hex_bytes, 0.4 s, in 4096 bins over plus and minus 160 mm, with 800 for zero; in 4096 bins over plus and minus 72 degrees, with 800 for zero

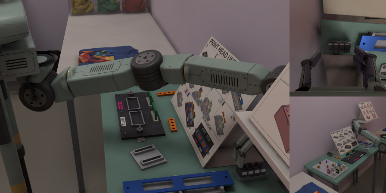R 299 574 720, -4 98 17, -98 0 -21, 91. Base. Camera 644, -1 47 88, 100 1 0

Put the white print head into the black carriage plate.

83381E97E8047FE8086CE800800800
